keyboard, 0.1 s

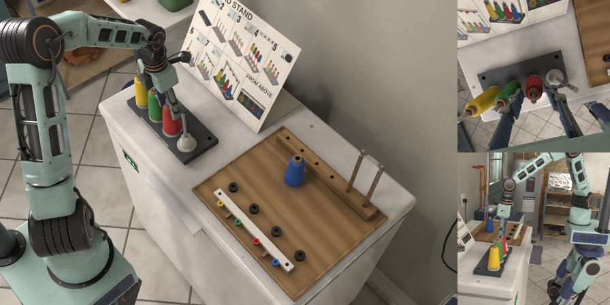R -178 1076 922, 8 100 6, 63 -1 -78, 53. Base. Camera 1209, 0 82 58, 100 1 0

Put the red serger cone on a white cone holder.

> r2 z5
